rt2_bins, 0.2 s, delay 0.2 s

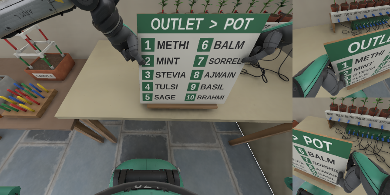R 469 -316 196, -32 52 -80, 93 0 -37, 0, tips 17 34 108, 20 50 108, 6 45 63, -10 43 56, -22 42 51. L 469 7 187, -34 -50 -80, -92 1 39, 1, tips 17 -33 108, 20 -49 108, 6 -48 67, -10 -43 56, -22 -42 51. Base. Head 0 43. Camera 172 2 410, 57 0 -82, 0 -100 0

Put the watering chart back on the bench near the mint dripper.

0 128 128 128 128 128 128 255 128 128 128 128 128 128 128 128 128 128 128 128 128 128 128 128 128 128 128 128 128 255 128 128 128 128 128 128 128 128 128 128 128 128 128 128 128 129 157 128 128 128
